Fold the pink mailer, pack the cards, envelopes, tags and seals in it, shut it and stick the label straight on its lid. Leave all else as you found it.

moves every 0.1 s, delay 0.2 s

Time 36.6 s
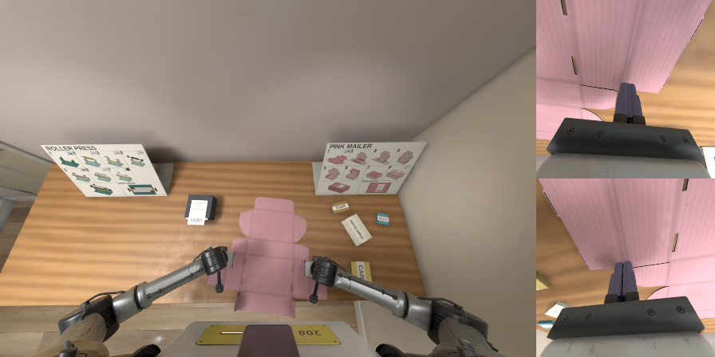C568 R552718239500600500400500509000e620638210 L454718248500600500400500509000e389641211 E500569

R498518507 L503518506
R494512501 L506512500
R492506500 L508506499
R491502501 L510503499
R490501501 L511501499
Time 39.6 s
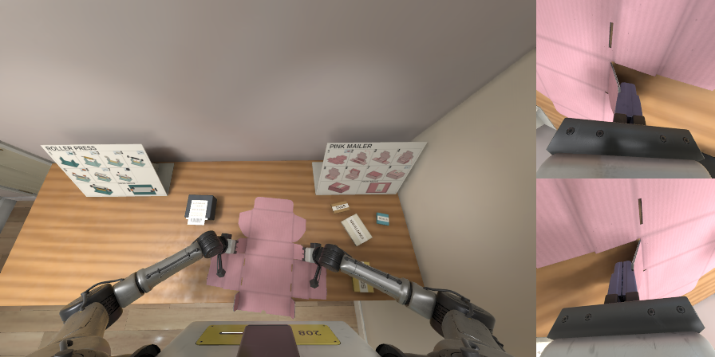C568 R541716248467594503406467509000e621636212 L466715255533594496406533509000e388641214 E500569

R471512502498500483500 L529512497502500517500
R476516502498500486500 L525518498502499514500
R483517502499500489500 L518517498501500511500
R488517501499500490500 L512517499501500509500
R494512501499500492500 L506512499501500507500
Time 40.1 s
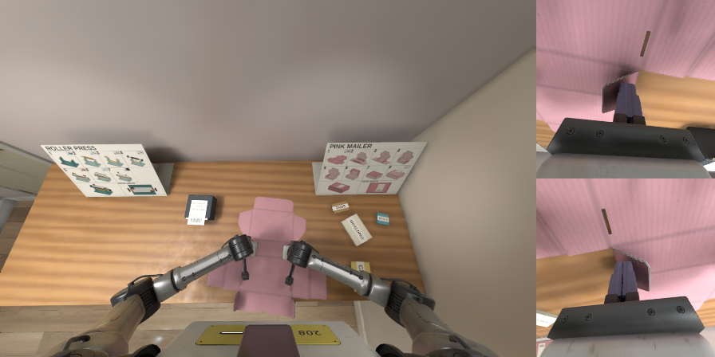C568 R526717249498600500400498510000e599650217 L480717254502600500400502509000e409652217 E500569

R497506500 L503506499501500504500
R502496500501500503500e509496502 L498495500499500497500e493497502
R506485499501500509500e523491498 L494486500499500491500e478493500
R515478499501500508500 L485478502499500492500
R522475497 L478475502
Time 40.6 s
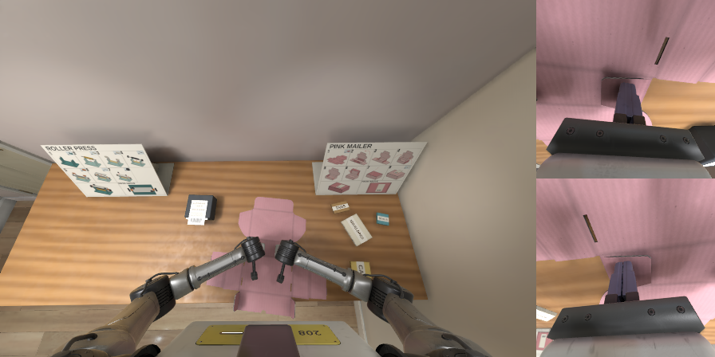C568 R524721249505600500401505510000e595652219 L483721253495600500401495509000e413653218 E500569

R528472497 L472472503
R531470497 L469471503
R528474497 L472474503
R522480498 L479480502
R512489499 L488489502
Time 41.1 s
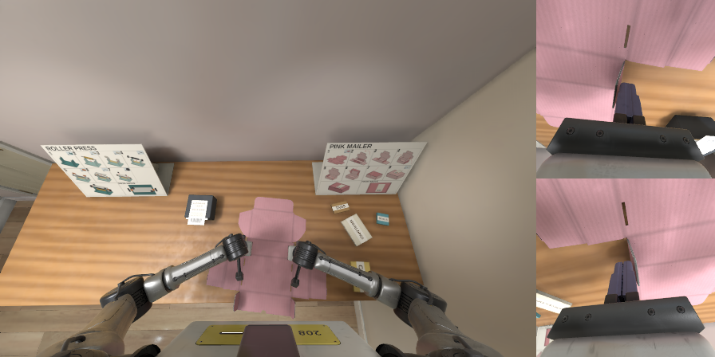C568 R536707248500600500400500510000e611644216 L470707254500600500400500509000e398646217 E500569

hold
hold
hold
R498501501493500501540 L501500490505500500540
R496502502486500502500 L501500479511500499500
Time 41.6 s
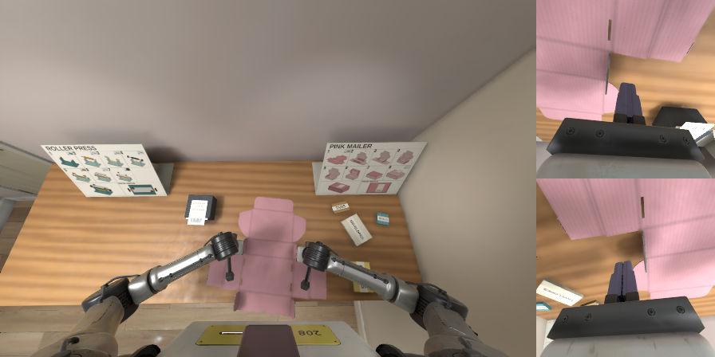C568 R541703248500600500400500510000e614642215 L466703255500600500400500509000e395644217 E500569

R493502502478500502500 L501501466517500498500
R492502502472500503500 L502500458522500498500e488491457
R490501503468500503500 L502499451525500498500e490489450
R490500504466500503500 L503498448527500497500e493487446
R489499504464500504500e472508530 L502498446529500497500e497486445
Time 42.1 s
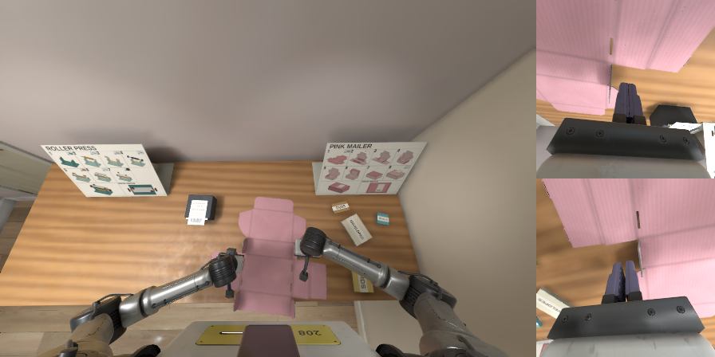C568 R538704249497596471400500510010e609644222 L467703243502597522400500509004e391642204 E500569

R490499504464500504500e475502537 L503497446529500497500e502486450
R492505505465500504500e474498544 L503497446529500497500e507488456
R493512506467500504500e469497544 L503497449529500497500e512493464
R496519505472500503500e465498537 L502503463532500497500e520503476
R499524503479500502500e462501525 L502511478534500497500e528513489
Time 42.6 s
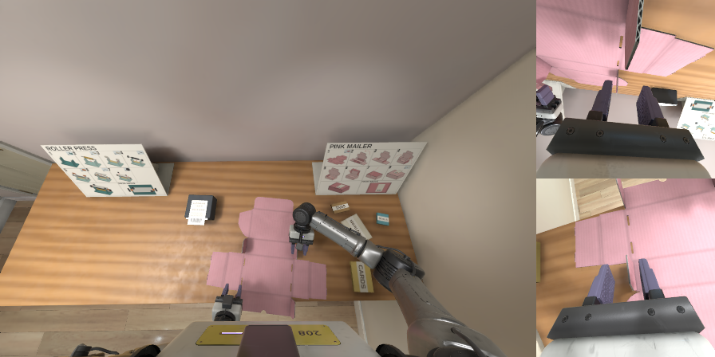C568 R533704251493559420400500509040e596646240 L468702214506575566400500509040e391635177 E500569

R500521498488500501500 L503518494535501497500
R499515493494500500500 L502521503534501496500
R500509494 L502519507528501496500
L502517508522500498500
L502514509514500499500
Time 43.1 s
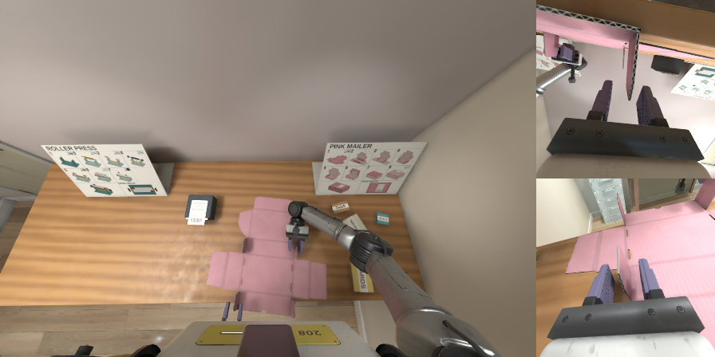C568 R532714250491529405400500509040e579647251 L469709204509518598400500509040e410645173 E500569

L503512510507500500500
L501507507502500500500
hold
hold
hold
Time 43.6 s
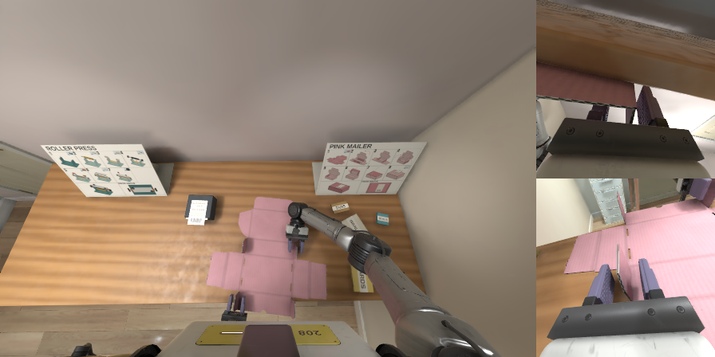C568 R532715250491529405400500509040e579648250 L470715208510500600400500510040e419649177 E500569

R500500500500500500460 L500500500500500500460
hold
hold
hold
hold
hold
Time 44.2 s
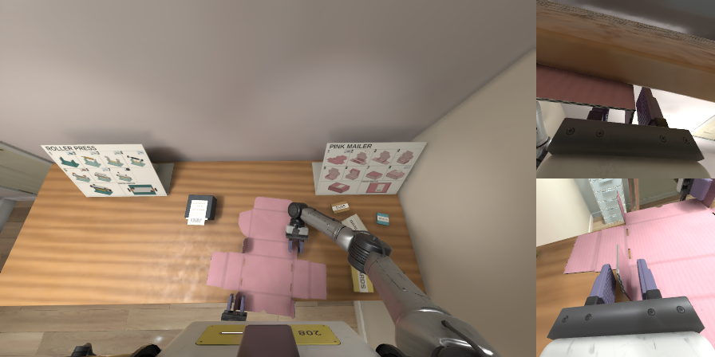C568 R532715250491529405400500509031e579648250 L470715208510500600400500510035e419649177 E500569

hold
hold
R501500500
hold
hold
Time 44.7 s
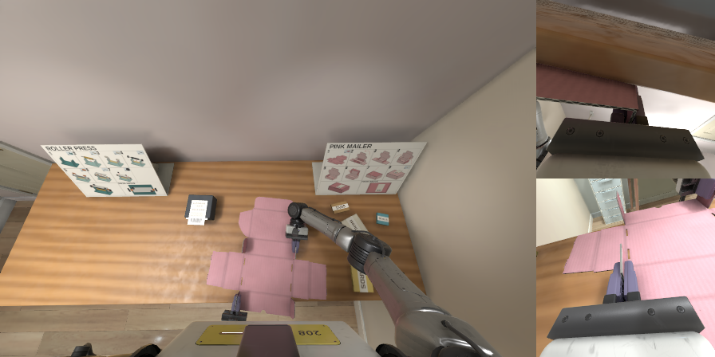C568 R532715250491529405400500509002e579648250 L471715208510500600400500510002e419649177 E500569

R500498499504500499500 L501500501496499501500
R499497497510500499500 L503500503490499502500
R500496493517500498500 L503500505483499502500
R499495489524500497500 L502501508477499502500
R499495486529500497500 L501502510471500503500
R499496484533500497500 L501504512466499503500
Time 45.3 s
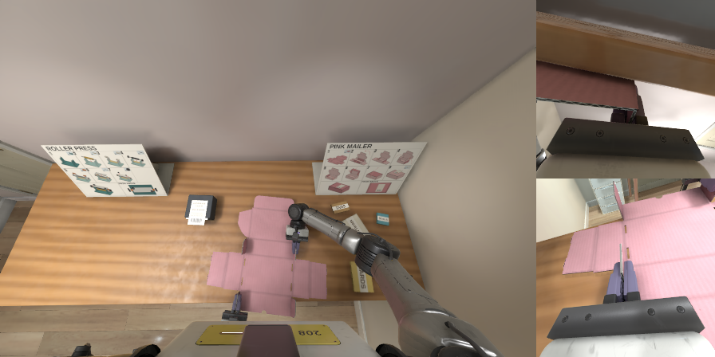C568 R531714249492546412400500509002e590646246 L471715210509517598400500509002e411646175 E500569

R499498482536499497500 L501506512464499504500e475489502
R499500482537499496500 L501508512463499504500e482494507
R499503482537500496500 L501510511463499504500e488499512
R499505482536500496500 L501511510463499504500e494504518
R499508483535499496500 L501513508464499504500e499508525
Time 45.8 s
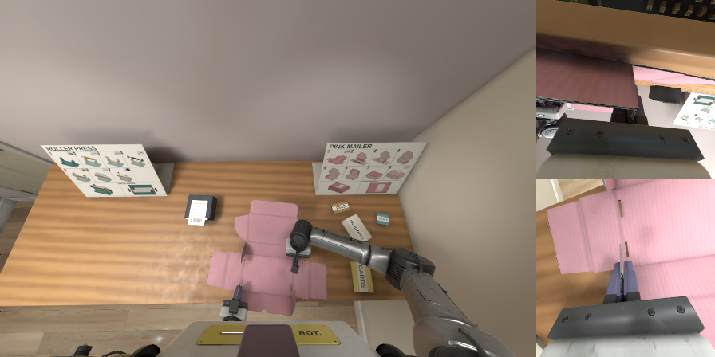C568 R531712241496587451400500509002e605643238 L472716215507567574400500509002e400641176 E500569

R499509485534499496500 L501513507466499504500e503511529
R499510487530499497500 L501513505470500504500
R500510490526499497500 L500512504474500503500
R500508493520499498500 L500510503480499502500
R500506496513500498500 L500508502487499502500
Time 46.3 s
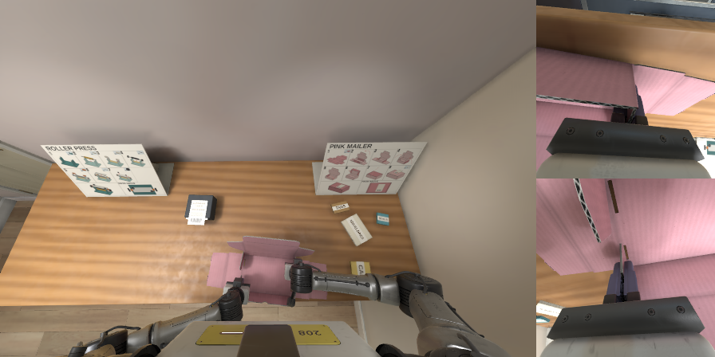C568 R530714234501599513400500510002e608645222 L472720219502598520400500510002e399644189 E500569

R500504498507500499500 L500505501494500501500
R500503499
L500503501
R500502500
L500503501500500500538
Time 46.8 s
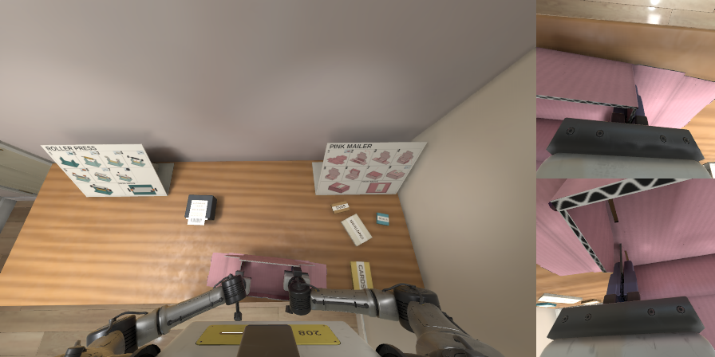C568 R530716231503594534400500510002e606647215 L472722220500600498400500510002e401647194 E500569

L500505501501500500500
L500506502502499500500
L500507502503499500500
L500506502
L498506501
L498506503
L498506508
